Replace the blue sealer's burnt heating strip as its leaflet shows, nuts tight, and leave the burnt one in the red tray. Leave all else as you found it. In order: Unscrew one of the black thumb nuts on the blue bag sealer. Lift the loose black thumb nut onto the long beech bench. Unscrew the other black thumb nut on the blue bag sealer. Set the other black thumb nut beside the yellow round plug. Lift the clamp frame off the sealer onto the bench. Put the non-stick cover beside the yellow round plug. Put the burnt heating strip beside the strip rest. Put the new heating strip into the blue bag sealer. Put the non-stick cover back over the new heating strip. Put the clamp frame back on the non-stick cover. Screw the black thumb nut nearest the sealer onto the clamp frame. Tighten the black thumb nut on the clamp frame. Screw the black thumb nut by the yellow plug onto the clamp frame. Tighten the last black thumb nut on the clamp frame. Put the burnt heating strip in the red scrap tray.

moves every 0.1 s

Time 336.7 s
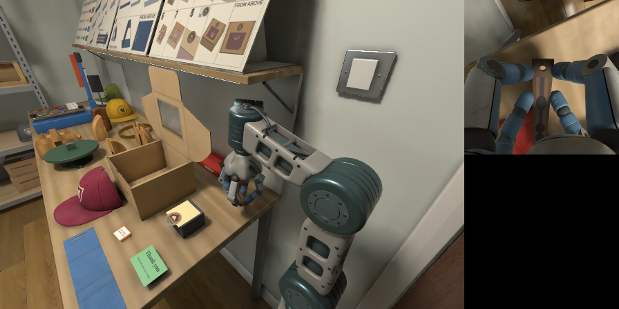C532 R506610367495600497409497541035t500474657i530500656m500528657r471500656e542558312 E471531

R495501531500497500500i489499496m502488496r510499497
R493500530501497500500i489499496m502488496r510499497
R493499530501496499500i489499496m502488495r510499496
R493498531500494498500i489499496m502487495r510499496
R492497531500493497500i489499496m502487495r510499496
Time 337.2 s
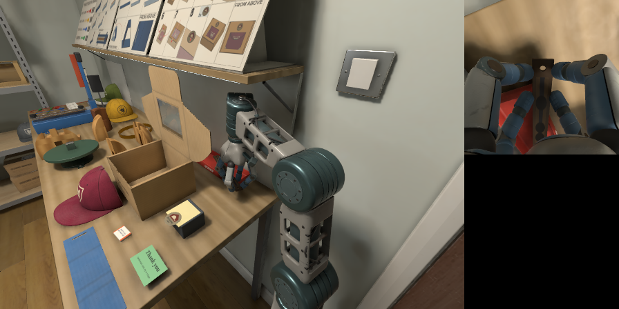C532 R502611384497600495406499534035t500474657i530500656m500528657r471500657e533560324 E471531

R491497531500492496500i489499496m502488495r510499496
R491497529500490496500i489499496m502488495r510499496
R492498527500490495500i489499496m502488495r510499496
R493498522501491495500i489499496m502488495r510499496
R496499512501495497500i489499496m502488495r510499496
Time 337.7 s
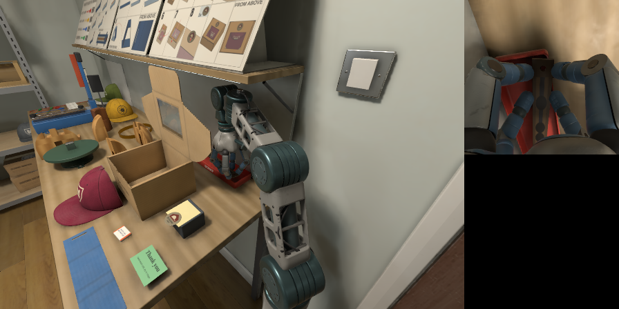C532 R498609398507600495402507518035t500474657i530500656m500528657r471500657e524564339 E471531

R499499504i489499496m502488495r510499496
Ri489499496m502488495r510499496
Ri489499496m502488495r510499496
Ri489499496m502488495r510499496
R499500503501498499500i489499496m502488495r510499496
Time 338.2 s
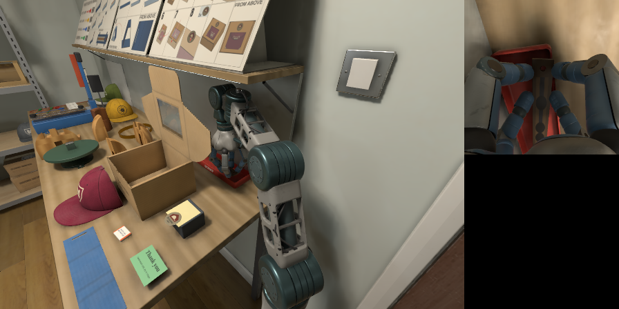C532 R498609400507600495402508516035t500474657i530500656m500528657r471500657e523564341 E471531

R498500509503495496500i489499496m502488495r510499496
R496501512503494494500i489499496m502488495r510499496
R496502513503493494500i489499496m502488495r510499496
R496504513503493494500i489499496m502488495r510499496
R497506512504494494500i489499496m502488495r510499496
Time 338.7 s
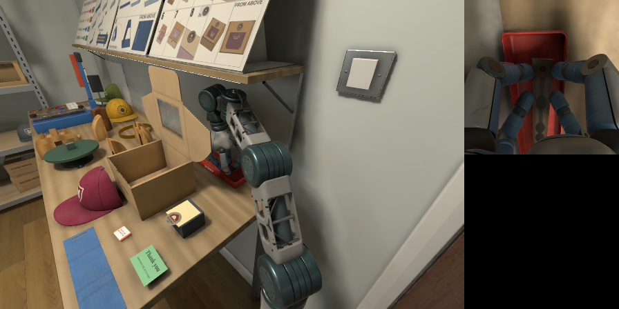C532 R496610406518598502402518506035t500474657i530500656m500528657r471500657e519568348 E471531

R498508509503496495500i489499496m502487495r510499496
R499509505502497497500i489499496m502487495r510499496
R500507503i489499496m502488495r510499496
Ri489499496m502488495r510499496
R500500500500500500500i489499496m502488495r510499496
Ri489499496m502487495r510499496
Ri489499496m502487495r510499496
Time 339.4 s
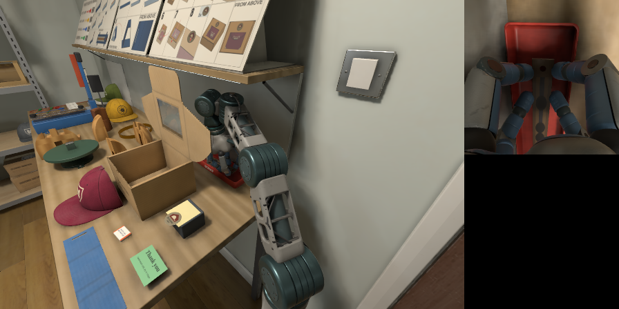C532 R496613408522597506402522502035t500473657i530500656m500528657r471500657e518572352 E471531

R500500500t500504499i493499498m501492497r506499498
Rt500501500i498500500m500498500r501500500
Rt500498500i501500500m500502500r498500500
Rt500497500i503500500m500503500r497500500
R500500500t500492499i506500499m500506499r494500499
Rt500492500i508500500m500507500r493500500
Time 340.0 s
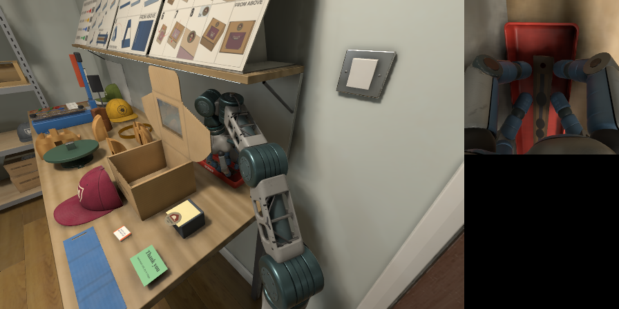C532 R496613408522597506402522502046t500467657i535500657m500533657r467500657e518572352 E471531

Ri506500501m500505500r495500501
Rt500498500i500500501m500502500r499500501
hold
Ri497500500
hold
R500499500
Rm500501500
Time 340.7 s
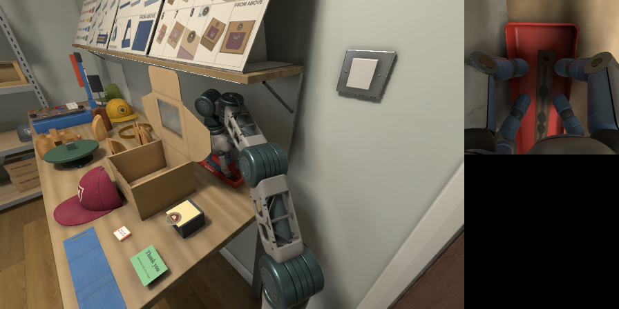C532 R496613409522597506402522503053t500464657i536500657m500536657r464500658e518572352 E471531

hold
hold
R503495494498501500500
R508490487495502500500
R512488480492503500500
R515489476491504499500
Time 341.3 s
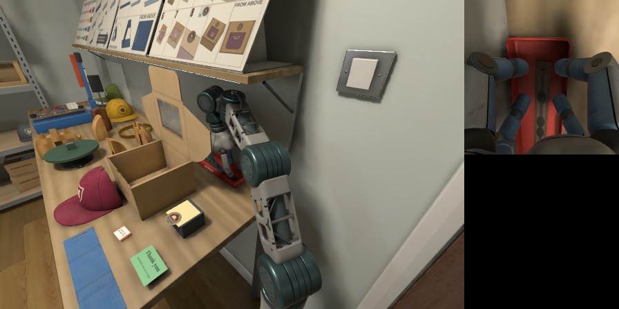C532 R499610404522598499402522504053t500464657i536500657m500536657r464500658e519568348 E471531

R517493473490505499500
R517497471490507500500
R513500470491508501500
R510501468492509502500e513493481
R507503468493510503500e514493479
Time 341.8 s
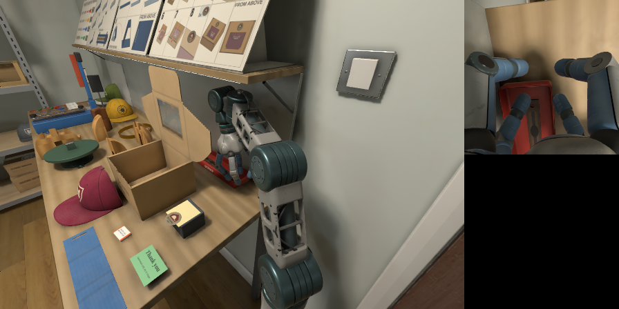C532 R506608387519596480403522512053t500464657i536500657m500536657r464500658e525563338 E471531

R505504468494510504500
R502505467496510505500
R502506466497509505500
R502506467499508505500
R502506467501507505500
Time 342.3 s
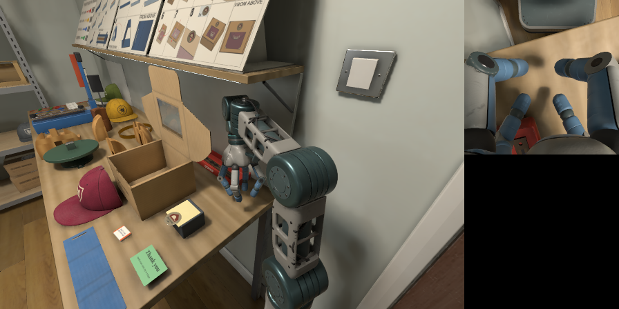C532 R508611370507596472405515528053t500464657i536500657m500536657r464500658e532559322 E471531

R504505466503506504500
R506504466504506503500
R508503467506506502500
R509501467508505500500
R511498467509504499500
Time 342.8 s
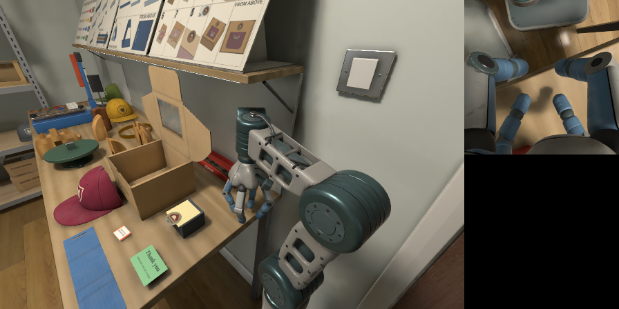C532 R511614352499598482408506539053t500464657i536500657m500536657r464500658e543560302 E471531

R515495469509504499500
R518492471509504500500
R520489472509503500500e540513469
R521488474509503500500
R520488477508503500500
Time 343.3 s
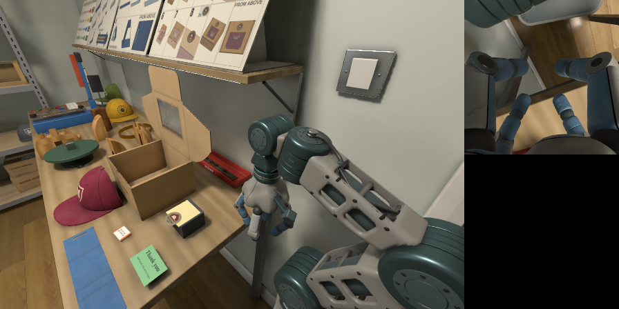C532 R520610337500600501410500545053t500464657i536500657m500536657r464500658e565567285 E471531

R512493486505502500500
hold
hold
hold
R500499500
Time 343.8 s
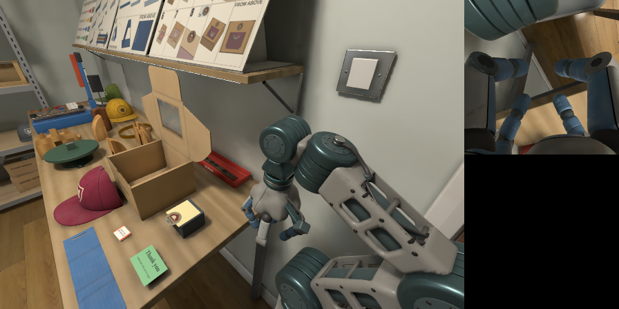C532 R523608334500600505411498546053t500464657i536500657m500536657r464500658e568570280 E471531

hold
hold
R500499500
hold
hold
hold
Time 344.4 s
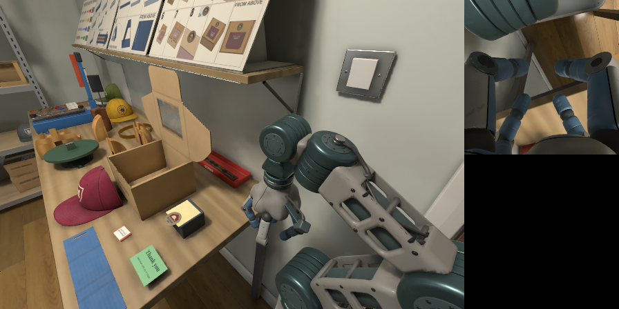C532 R524608334500600505411498546053t500464657i536500657m500536657r464500658e568570281 E471531

hold
hold
hold
hold
hold
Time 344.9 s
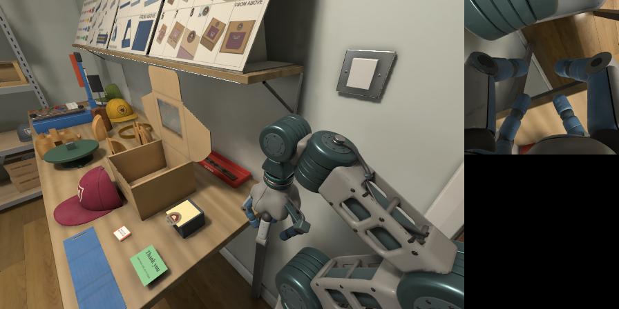C532 R523608334500600505411498546053t500464657i536500657m500536657r464500658e568570281 E471531

done
